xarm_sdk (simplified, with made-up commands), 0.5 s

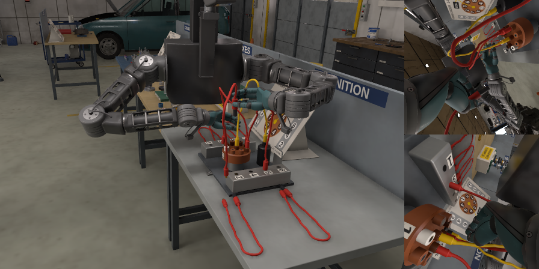R 251 105 977, 31 90 -30, -95 32 -1, 0, tips 13 40 123, 22 48 125, 4 51 125, -13 51 122. L 439 50 1146, -32 -94 -14, 95 -32 0, 9, tips 16 -36 123, 22 -60 125, 4 -60 125, -13 -56 122. Base. Camera 1521 -225 1500, -91 14 -39, 14 99 2
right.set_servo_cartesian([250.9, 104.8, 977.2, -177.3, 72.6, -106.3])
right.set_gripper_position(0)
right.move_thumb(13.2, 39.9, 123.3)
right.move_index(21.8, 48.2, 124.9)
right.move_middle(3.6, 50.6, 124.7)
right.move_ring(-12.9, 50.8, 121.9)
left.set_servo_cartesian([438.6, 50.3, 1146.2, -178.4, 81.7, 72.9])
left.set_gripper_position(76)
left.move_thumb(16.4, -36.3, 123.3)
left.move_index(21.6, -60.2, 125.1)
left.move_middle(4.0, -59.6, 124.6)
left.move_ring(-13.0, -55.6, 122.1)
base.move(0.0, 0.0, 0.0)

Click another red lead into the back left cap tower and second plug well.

right.set_servo_cartesian([251.3, 104.7, 977.2, -177.2, 72.6, -106.3])
right.move_thumb(14.2, 43.7, 122.1)
right.move_index(21.3, 49.6, 124.4)
right.move_ring(-12.8, 50.9, 121.9)
left.set_servo_cartesian([436.3, 45.9, 1171.7, -178.9, 81.8, 72.4])
left.set_gripper_position(0)
left.move_thumb(17.5, -54.4, 116.4)
left.move_index(20.0, -48.0, 121.3)
left.move_middle(4.4, -55.4, 122.8)
left.move_ring(-13.0, -55.4, 122.1)
base.move(0.0, 0.1, 0.0)
